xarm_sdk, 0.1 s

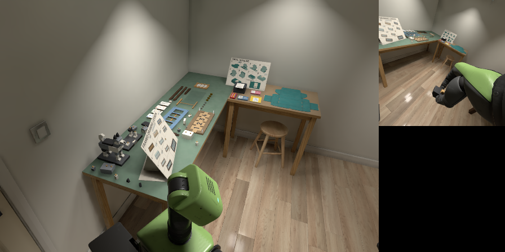R 508 -455 365, -9 21 -97, 80 60 6, 5, tips 15 32 124, 16 60 126, 6 45 63, -10 44 55. Base. Camera -203 -267 1072, 60 57 -57, 70 -72 2
arm.set_servo_cartesian([508.3, -455.2, 364.7, 176.7, -12.6, 127.3])
arm.set_gripper_position(48)
arm.move_thumb(14.7, 31.7, 124.1)
arm.move_index(15.5, 59.7, 125.7)
arm.move_middle(6.5, 44.6, 62.7)
arm.move_ring(-9.8, 43.7, 55.2)
base.move(0.0, 0.0, 0.0)

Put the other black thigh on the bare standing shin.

arm.set_servo_cartesian([509.6, -455.1, 364.3, 176.6, -12.6, 127.5])
arm.set_gripper_position(0)
arm.move_thumb(15.7, 42.9, 121.1)
arm.move_index(17.7, 48.1, 121.7)
arm.move_middle(6.4, 44.7, 62.7)
arm.move_ring(-9.8, 43.7, 55.3)
base.move(-30.7, 0.1, -0.2)
